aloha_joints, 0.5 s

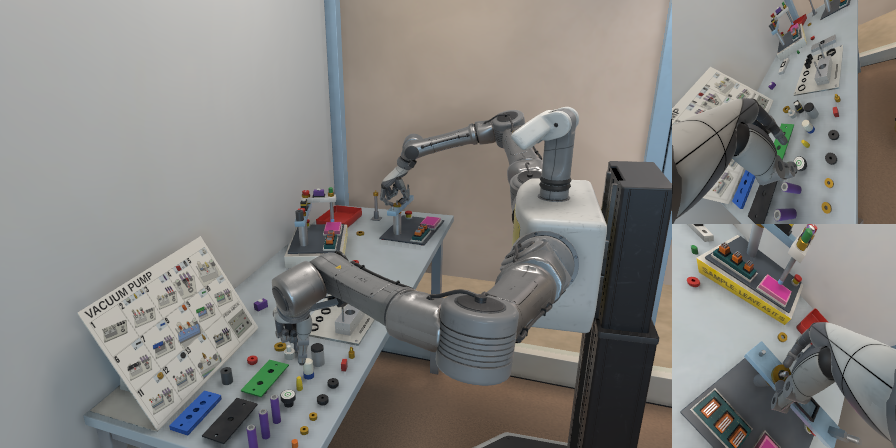R joints 84 101 -96 95 105 -51 1, 553 -635 907, -22 -4 -97, 97 10 -22, 13, tips 16 31 122, 18 70 123, 7 49 67, -11 46 60. L joints 55 97 -51 120 112 -50 -20, 545 377 932, 0 0 -100, -59 81 0, 18, tips 15 -27 134, 17 -75 135, 7 -47 80, -11 -44 71. Torso joints 598. Base. Camera 145 1240 1583, 31 -88 -36, -95 -31 -5
[0.957, 1.695, -0.894, 2.100, 1.957, -0.874, -0.354, 0.17, 0.015, -0.027, 0.134, 0.017, -0.075, 0.135, 0.007, -0.047, 0.080, -0.011, -0.044, 0.071, 1.467, 1.769, -1.681, 1.655, 1.827, -0.889, 0.015, 0.12, 0.016, 0.031, 0.122, 0.018, 0.070, 0.123, 0.007, 0.049, 0.067, -0.011, 0.046, 0.060, 0.598, 0.000, 0.000, 0.000]

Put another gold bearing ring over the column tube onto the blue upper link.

[0.957, 1.694, -0.894, 2.099, 1.957, -0.874, -0.354, 0.18, 0.015, -0.027, 0.134, 0.017, -0.075, 0.136, 0.007, -0.047, 0.080, -0.011, -0.044, 0.071, 1.466, 1.768, -1.682, 1.654, 1.826, -0.887, 0.015, 0.15, 0.016, 0.029, 0.123, 0.018, 0.072, 0.123, 0.007, 0.048, 0.068, -0.011, 0.046, 0.061, 0.598, 0.000, 0.000, 0.000]
